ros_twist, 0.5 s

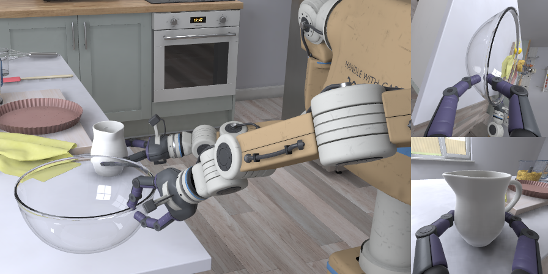R 416 -566 947, 89 -41 -18, -42 -91 0, 84, tips 0 -50 146, 0 50 147. L 464 -173 1001, 39 -69 -61, 30 -53 79, 7, tips 0 19 145, 0 -4 145. Camera 737 749 1540, -37 -85 -37, -92 39 3

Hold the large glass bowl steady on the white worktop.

right_twist: {linear: {x: 0.005, y: 0.007, z: 0.075}, angular: {x: 0.00, y: 0.00, z: 0.00}}
right_gripper: {position: 0.069}
right_thumb: {thumb_x: 0.000, thumb_y: 0.000, thumb_z: 0.000}
right_index: {index_x: 0.000, index_y: 0.000, index_z: 0.000}
left_twist: {linear: {x: 0.000, y: 0.000, z: 0.000}, angular: {x: 0.00, y: 0.00, z: 0.00}}
left_gripper: {position: 0.000}
left_thumb: {thumb_x: 0.000, thumb_y: 0.000, thumb_z: 0.000}
left_index: {index_x: 0.000, index_y: 0.000, index_z: 0.000}
